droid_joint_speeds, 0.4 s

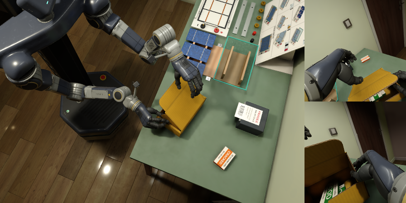R joints -57 28 28 87 -65 -35 103, 618 57 886, 79 51 -34, 62 -67 42, 6, tips 16 34 124, 21 58 128, 5 52 123, -13 48 122, -28 49 109. L joints 12 68 -12 89 23 -94 13, 630 166 1043, 36 -22 -91, -92 4 -38, 62, tips 15 -8 125, 21 -85 125, 4 -85 125, -12 -85 122, -27 -88 109. Torso joints 417. Base. Camera 804 -241 1967, -25 28 -93, 76 65 -1

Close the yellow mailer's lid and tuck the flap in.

[0.00, 0.00, 0.00, 0.00, 0.00, 0.00, 0.00, 1.00, 0.000, 0.000, 0.000, 0.000, 0.000, 0.000, 0.000, 0.000, 0.000, 0.000, 0.000, 0.000, 0.000, 0.000, 0.000, 0.00, -0.03, -0.01, 0.04, -0.01, -0.02, 0.00, 0.35, 0.000, 0.000, 0.000, 0.000, 0.000, 0.000, 0.000, 0.000, 0.000, 0.000, 0.000, 0.000, 0.000, 0.000, 0.000, 0.000, 0.000, 0.000, 0.000]
